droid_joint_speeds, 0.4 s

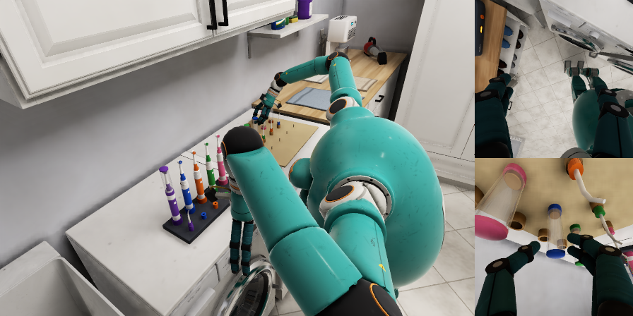R joints 66 110 -85 79 -26 48 16, 443 -601 101, 50 29 -81, -53 85 -2, 42, tips 0 -30 146, 12 29 147, -12 29 147. L joints 69 112 -20 136 -50 100 -34, 246 312 277, 0 1 -100, 0 -100 -1, 126, tips 0 75 145, 12 -74 147, -12 -74 147. Torso joints 466. Base. Camera 120 717 772, 27 -79 -55, -96 -27 -7

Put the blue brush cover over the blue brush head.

[-0.02, -0.02, -0.01, -0.01, 0.03, -0.03, -0.03, 0.67, 0.000, 0.000, 0.000, 0.000, 0.000, 0.000, 0.000, 0.000, 0.000, 0.00, -0.01, 0.00, 0.00, 0.00, 0.00, 0.01, 0.00, 0.000, 0.000, 0.000, 0.000, 0.000, 0.000, 0.000, 0.000, 0.000, 0.000, 0.000, 0.000, 0.000]
